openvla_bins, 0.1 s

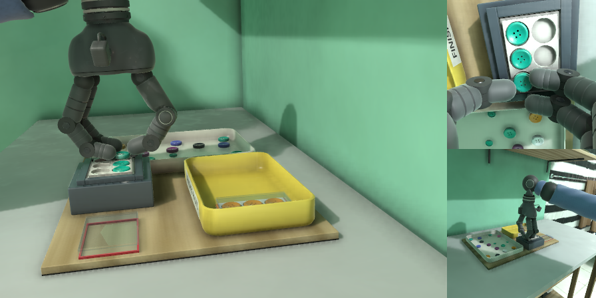R -138 7 635, 6 96 26, -100 6 1, 11, tips 0 -17 159, 15 17 161, -15 15 159. Base. Camera 219, -4 -97 -25

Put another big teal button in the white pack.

128 128 128 128 128 128 0 128 128 128 128 129 128 128 128 128 128 128 128
